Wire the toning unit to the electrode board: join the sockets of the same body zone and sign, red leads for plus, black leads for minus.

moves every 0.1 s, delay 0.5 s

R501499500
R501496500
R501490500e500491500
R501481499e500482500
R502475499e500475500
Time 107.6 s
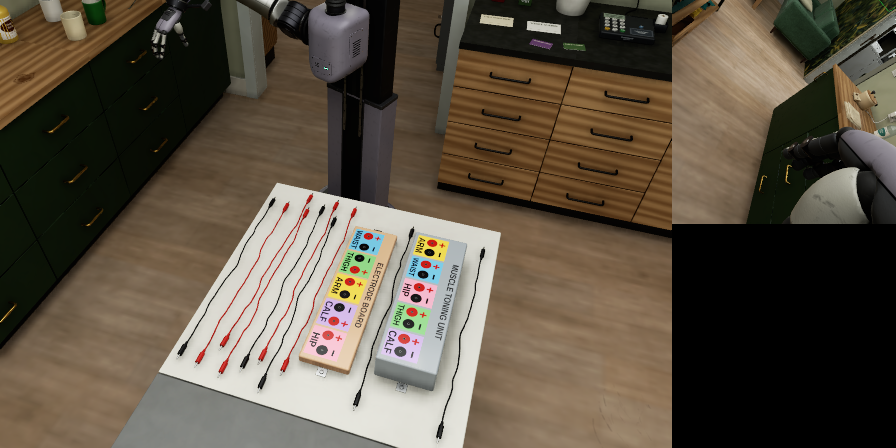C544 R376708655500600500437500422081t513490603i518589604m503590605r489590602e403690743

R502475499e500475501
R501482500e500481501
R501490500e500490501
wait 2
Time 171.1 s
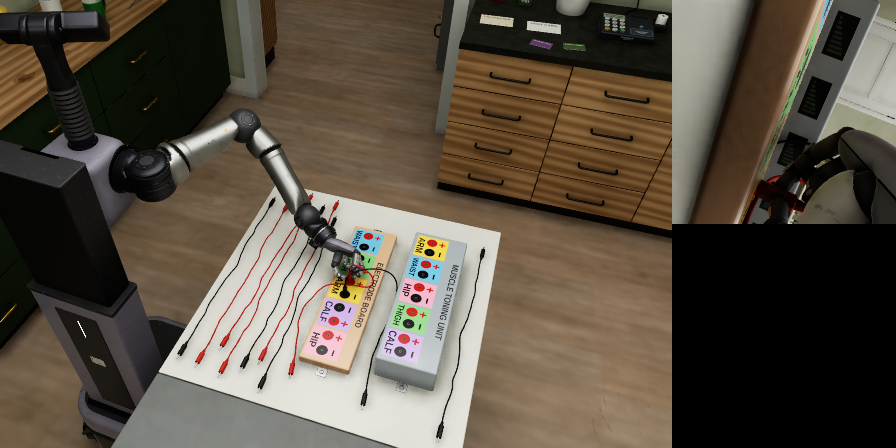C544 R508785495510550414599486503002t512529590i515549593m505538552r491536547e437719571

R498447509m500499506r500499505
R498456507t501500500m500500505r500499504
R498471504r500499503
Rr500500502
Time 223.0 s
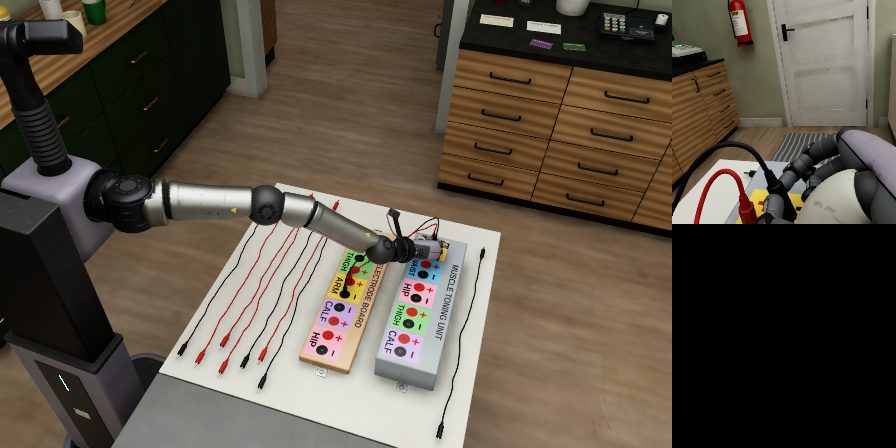C544 R563768514536552578592496460000t516529590i516547591m506538552r491537547e459715490

hold
hold
hold
hold
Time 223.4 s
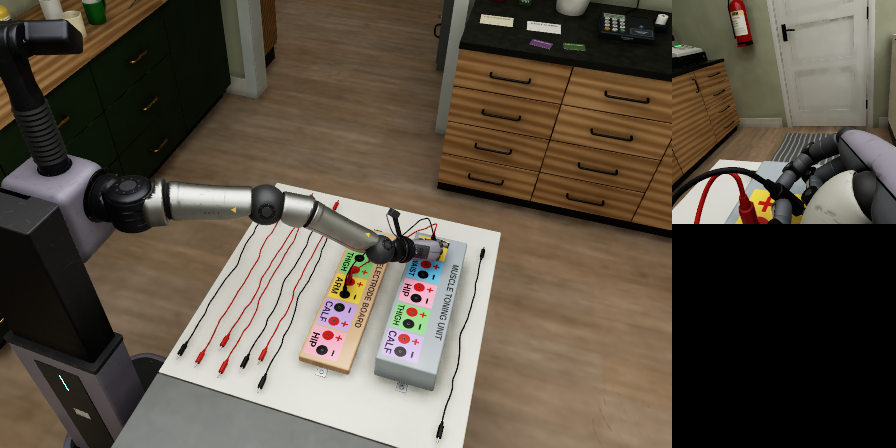C544 R563768514536552578592496460000t510531588i516547591m506538552r491537547e459715490

hold
Rt511519489
R498496500
R498486500499500500500
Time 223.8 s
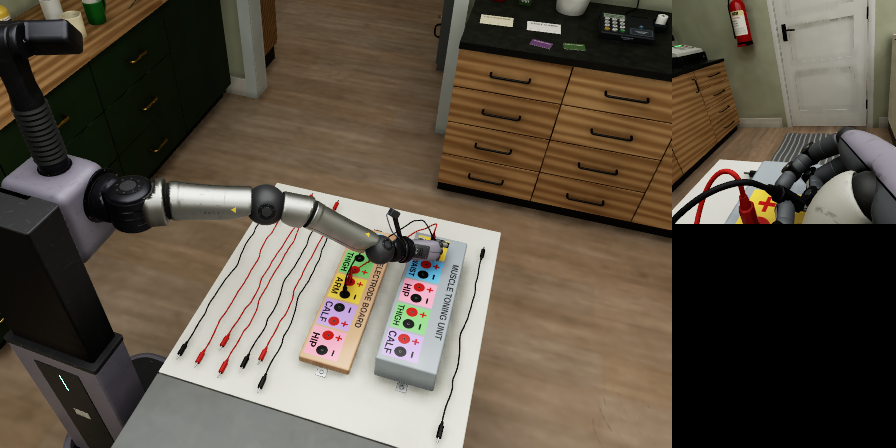C544 R563768514536552578592496460000t508531588i516546591m506538552r491537547e459715490

R497474500498500501500
R494459494496501502500
R489451485492501504500e497440506
R482454470489501506500e492438506
R475463456487502507500
R471475447486503508500
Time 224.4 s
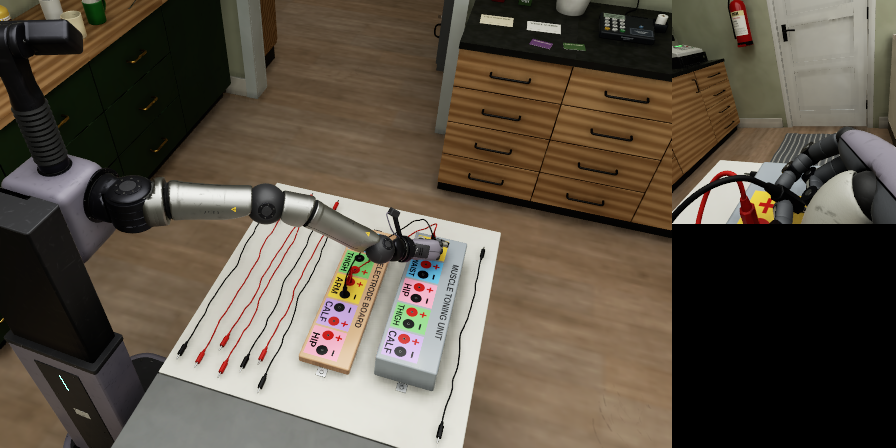C544 R563767514536552577592496460000t510531588i516547591m506538552r491537547e459714490

R468485443484503509500t508521489i505479480
R468492444483502510500
R468496445482502510500
R469498447482502511500
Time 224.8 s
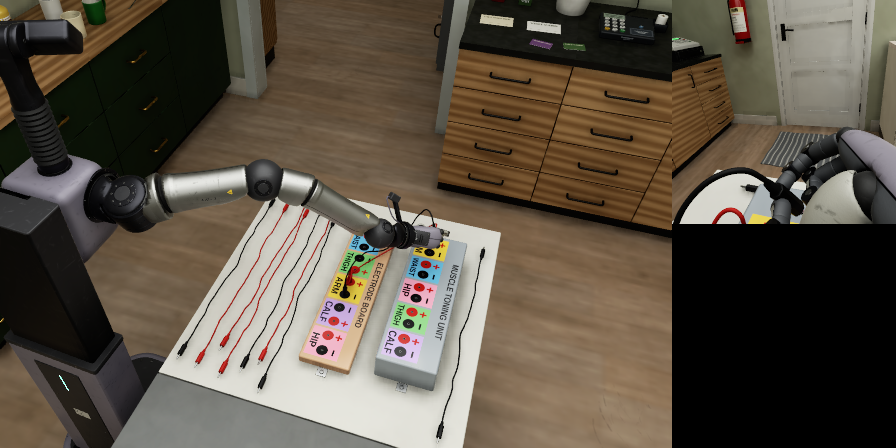C544 R561755511534559573592496460000t511530588i516547591m506538552r491537547e458696492

R469499448482503511500
R470499449481503511500
R470498449481502511500t507520490i505481482
R471498450481502511500t507519491i505481483r500500499
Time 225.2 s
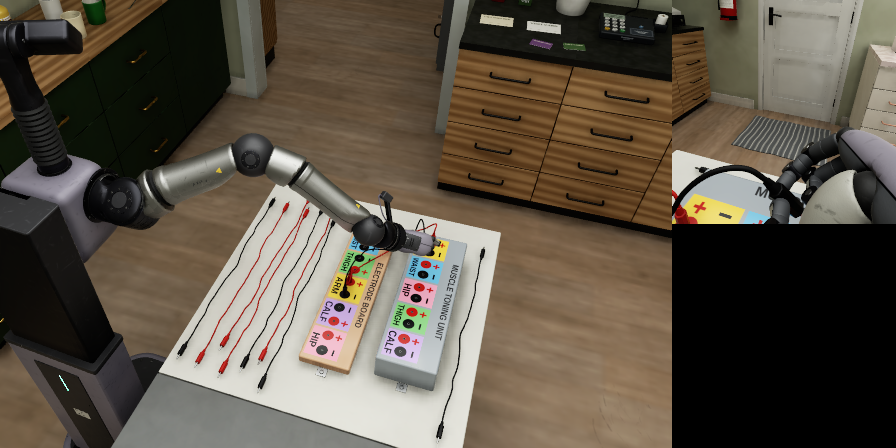C544 R551749493530574561591498458000t512530589i516547591m506538552r491537547e454682493

R471498450481502511500t507515494i504484487m500501499e500507512
R471498451480503511500t505511497i503488491
R471498451480503511500t502510497i502489492
R471498452480502511500
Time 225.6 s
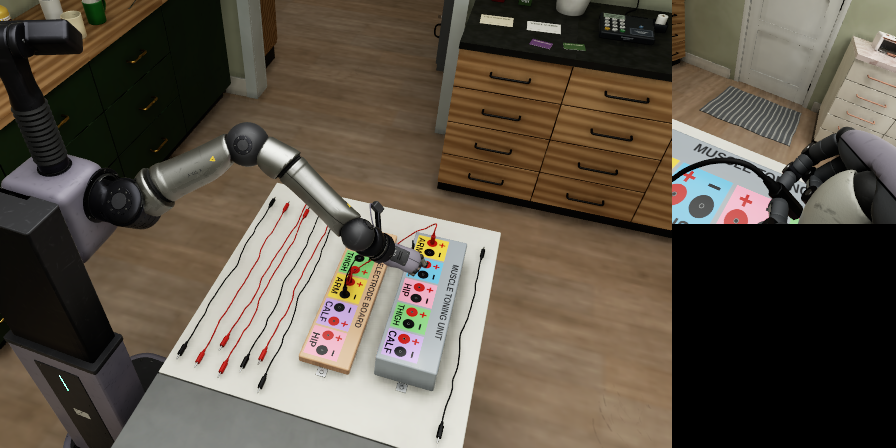C544 R541749475521587544590500456000t513530589i516547591m506538552r491537547e452677495

R471499451481502512500
R471499450481502511500t499512494m500499501
R471500449481503511500
R471505450481503511500
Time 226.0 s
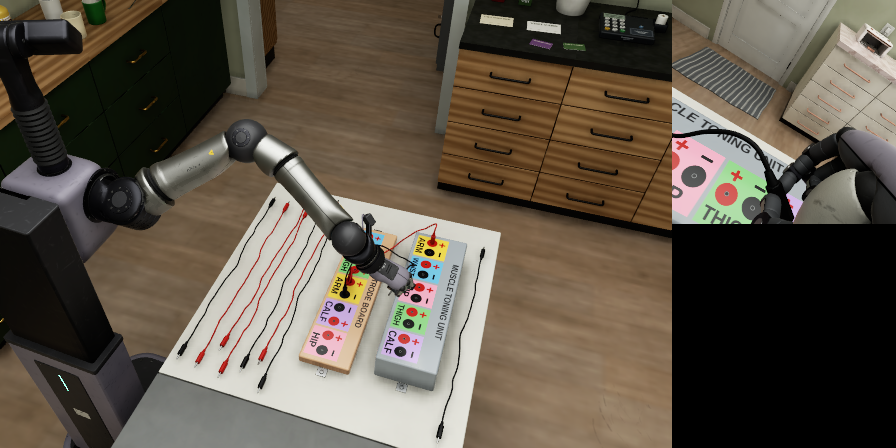C544 R532749458511597524588501453002t519528591i516546591m506538552r491537546e451678499

R471512451481503511500e508518493
R474525456482502511500
R478537464482502510500
R485549475483502509500
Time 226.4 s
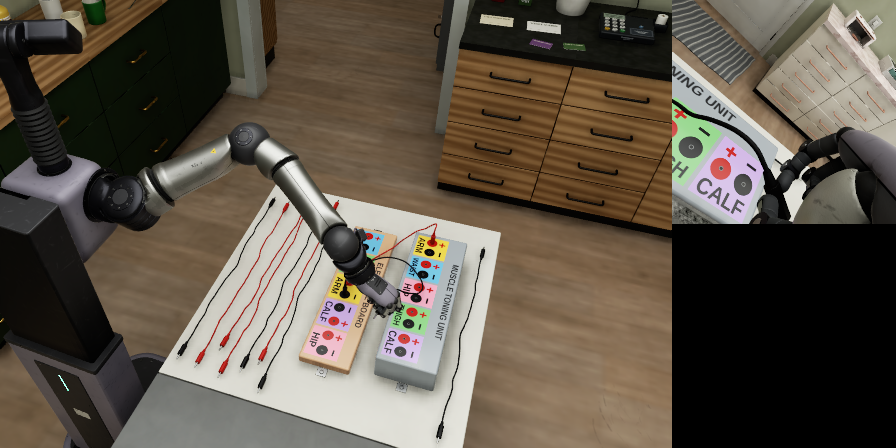C544 R523749441499600502587502451002t519527592i517546591m506538552r491537546e452682501

R490557485484502509500
R495561493485502508500
R497561497487501507500
R498557499490501506500
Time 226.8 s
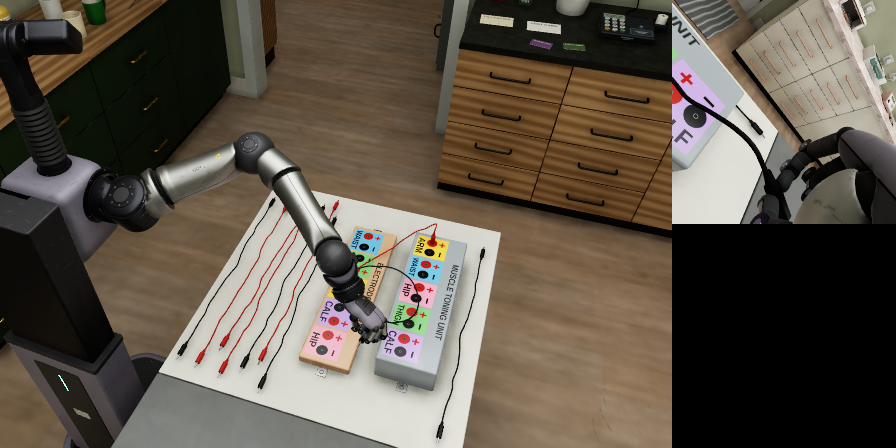C544 R513753424486597481585502448002t519527592i517546591m506538552r491537546e455688499

R498550499493501504500
R498540499
R498530500t499512493
R498521500499500500500
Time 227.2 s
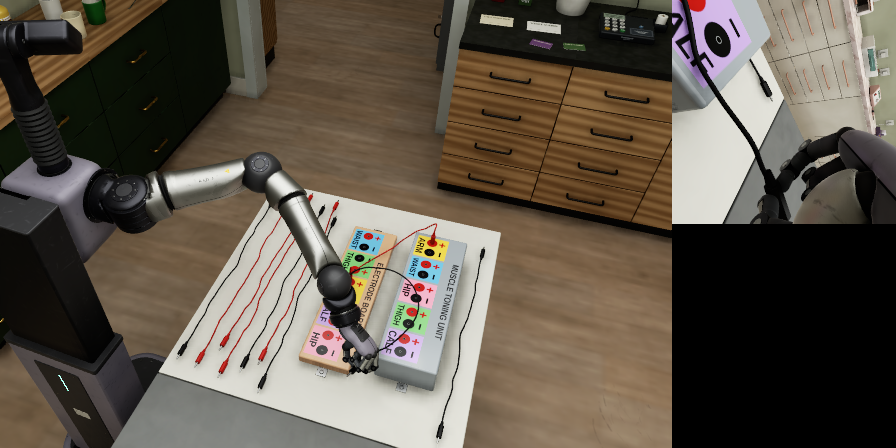C544 R509770417476590464584501446002t519527592i517546591m506538552r491537546e457702499

R498515500
hold
hold
hold
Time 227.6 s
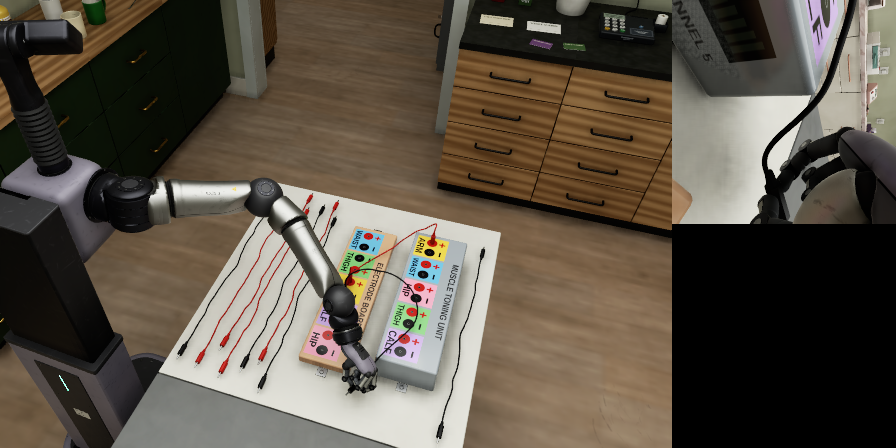C544 R509787416471585456583500445002t519527592i517546591m506538552r491537546e457719499

hold
R499499501
hold
hold
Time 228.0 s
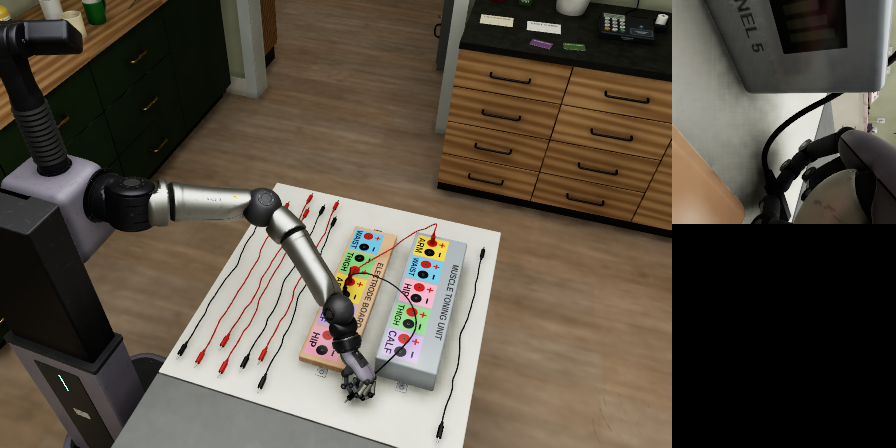C544 R509793416471585456583500445002t518527591i517546591m506538552r491537546e456724498

R500499501
Rt499512494i501490493
R500499501
hold
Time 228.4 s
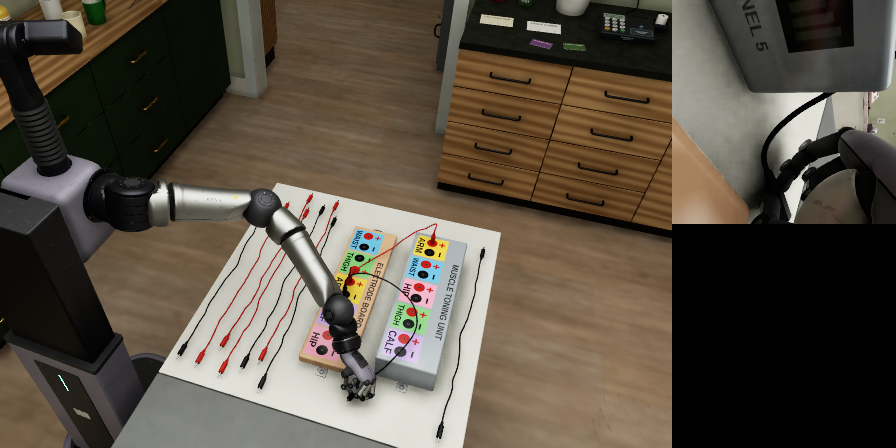C544 R509793416471585456583500445002t518527591i517546591m506538552r491537546e456725498

hold
R500500500t499508496i502492495
R501500500t500502499i501498499
Rt500499500i500501500
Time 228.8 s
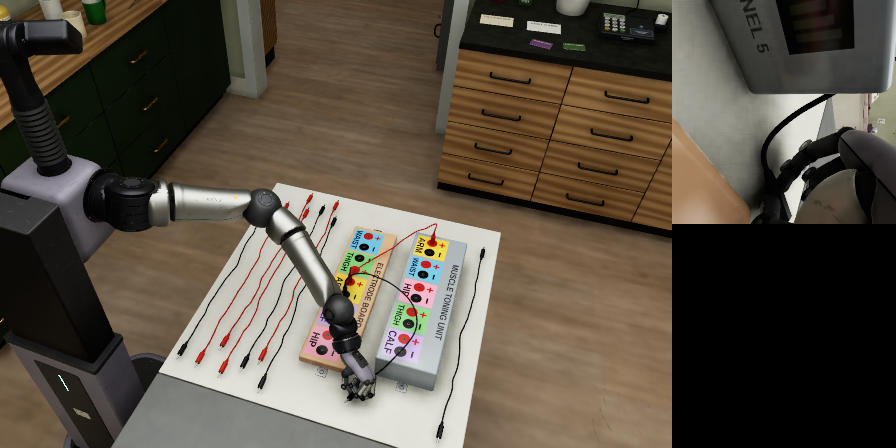C544 R509793416471585456583500445002t518528591i517546591m506538552r491537546e456725498

Rt501498500i499502500
R499494500t500497500i499503500
R498488500t500496500i499505499
R497479498t498493500i498510500m500499504r500499504
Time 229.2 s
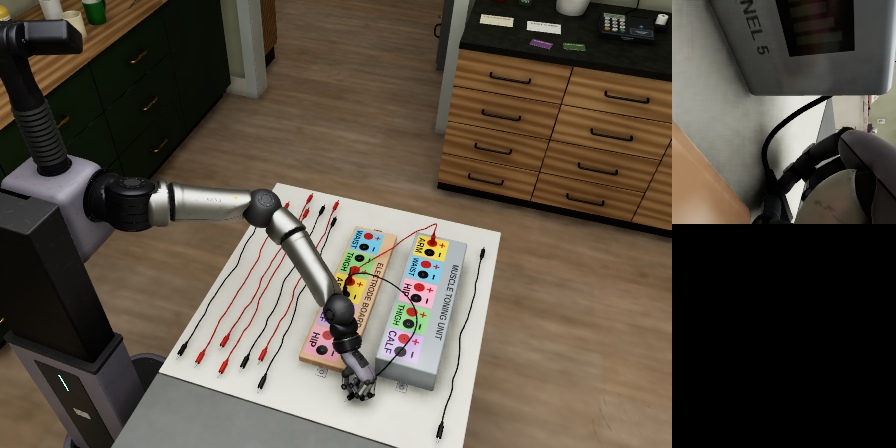C544 R509793416471585456583500445002t518528591i516547591m506538552r491537546e456725498

R496471496499500501500t497496500m500498506r500498506
R494465492497500502500m500499506r500499505
R493463490496500503500m500500505r500499504
R492466490496500503500m500501504r500499504
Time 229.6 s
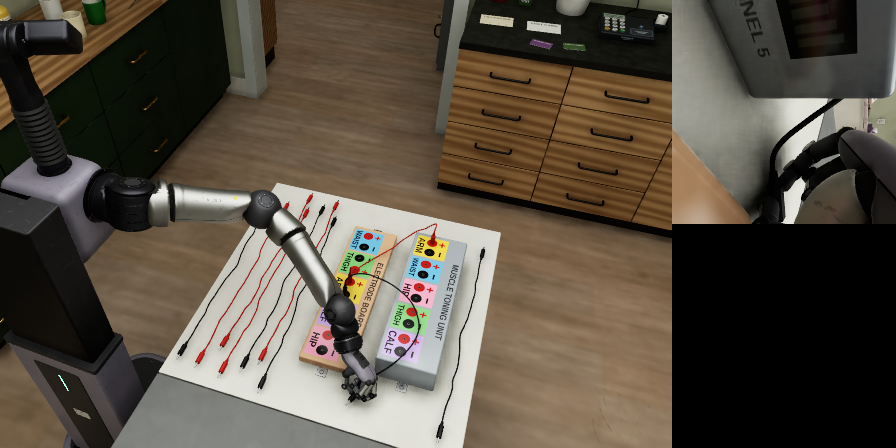C544 R510793416471585456583500445006t518525591i516549591m506538552r491537546e456725498

R493473491496500503500
R495482494t499500499
hold
hold
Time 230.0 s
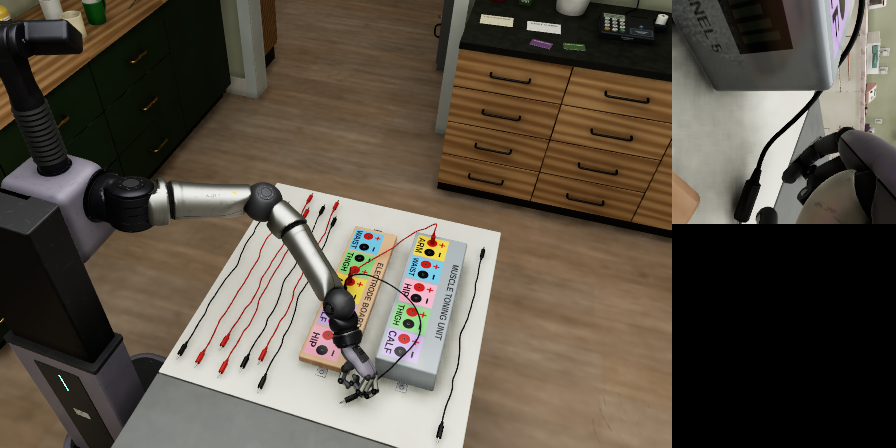C544 R509786415470584455583500445015t515520591i514558591m506536558r492535551e456720499

hold
hold
R499506501505502498500t500501500m500500501
R499513502510504496500t501506498i501494498m500500499r500500499
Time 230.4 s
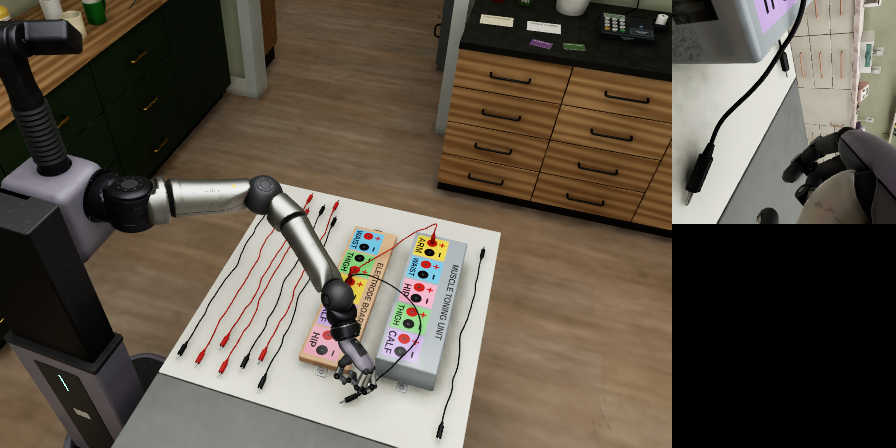C544 R507776412467581451583500445015t515520591i514559591m506537562r492534555e457717501

R499518502515507494500t500502500i500498500m500500501r500500501
R500519502518508493500t501509497i502492497m500500499r500500499
R500519502520509493500t500498501i500501501m500500501r500500501
R500519503520509493500
R500519503518508494500
